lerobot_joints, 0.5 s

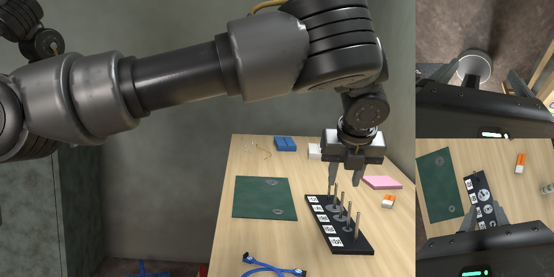R joints -13 107 -2 83 -44 19 93, 491 -694 97, 50 4 -86, 9 -100 0, 36. L joints 139 -14 -130 97 -30 41 -154, 454 -51 144, 0 0 -100, 0 -100 0, 110. Torso joints 600. Camera -375 -604 399, 94 21 -26, 22 -97 1
{"right_j1.pos": -12.7, "right_j2.pos": 106.7, "right_j3.pos": -2.4, "right_j4.pos": 83.4, "right_j5.pos": -44.4, "right_j6.pos": 19.4, "right_j7.pos": 92.6, "right_grip.pos": 33, "left_j1.pos": 138.7, "left_j2.pos": -14.2, "left_j3.pos": -130.3, "left_j4.pos": 97.3, "left_j5.pos": -30.3, "left_j6.pos": 40.6, "left_j7.pos": -153.6, "left_grip.pos": 100, "t1.pos": 599.6}

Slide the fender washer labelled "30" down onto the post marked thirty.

{"right_j1.pos": 3.2, "right_j2.pos": 108.4, "right_j3.pos": -8.5, "right_j4.pos": 90.4, "right_j5.pos": -52.8, "right_j6.pos": 18.5, "right_j7.pos": 94.8, "right_grip.pos": 100, "left_j1.pos": 138.7, "left_j2.pos": -14.3, "left_j3.pos": -130.4, "left_j4.pos": 97.2, "left_j5.pos": -30.4, "left_j6.pos": 40.7, "left_j7.pos": -153.7, "left_grip.pos": 100, "t1.pos": 599.6}
